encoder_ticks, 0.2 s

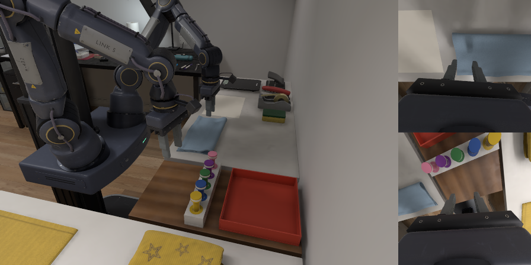R joints -38 13 -31 110 -13 59 30, 398 -188 138, 5 4 -100, -26 -96 -5, 44. L joints 35 28 48 113 -49 61 33, 410 223 57, 1 1 -100, -10 -100 -1, 36. Torso joints 431. Base. Camera 623 -733 529, -23 83 -51, 97 26 -1
1611,2195,1694,3303,1898,2716,2385,44,2450,2369,2592,3333,1496,2744,2426,36,431,0,0,2048

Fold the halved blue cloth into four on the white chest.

1656,2205,1698,3263,1889,2758,2236,44,2449,2403,2573,3334,1471,2724,2482,36,430,0,0,2048
